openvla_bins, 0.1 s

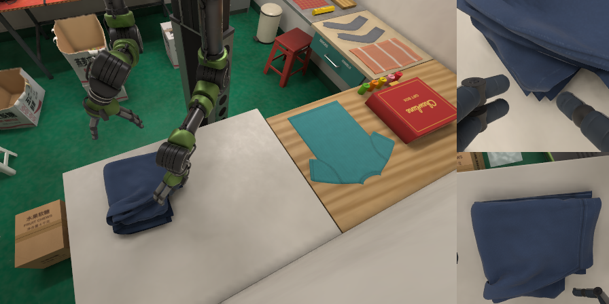R -377 -78 728, -5 49 87, 91 -34 24, 126, tips 0 -75 146, 12 74 147, -12 74 147. L -226 160 774, -45 74 49, 43 -30 85, 40, tips 0 29 146, 12 -28 147, -12 -28 146. Base. Camera 865, 5 -50 -87

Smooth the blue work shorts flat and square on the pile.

128 128 128 128 128 128 255 128 128 128 128 128 128 128 128 128 128 128 130 121 131 138 89 128 126 128 128 130 128 128 130 128 128 128 128
